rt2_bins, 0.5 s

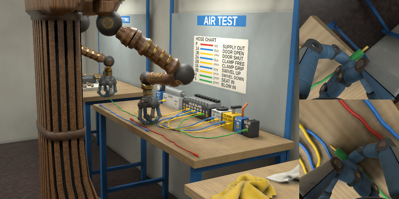R 423 -20 -5, 1 -17 -99, -1 99 -17, 0, tips 0 35 115, 12 0 157, 0 -7 139, -11 0 157. L 413 673 39, -1 17 -98, -5 98 17, 0, tips 0 -35 115, 11 -1 156, 0 7 139, -11 -1 156. Base. Camera -643 -2087 628, 45 87 -20, 89 -46 0

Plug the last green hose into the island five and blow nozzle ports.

0 128 128 137 128 128 128 255 128 129 130 128 128 128 128 128 128 128 128 128 128 128 128 128 128 128 255 128 128 128 128 128 128 128 128 128 128 128 128 128 128 128
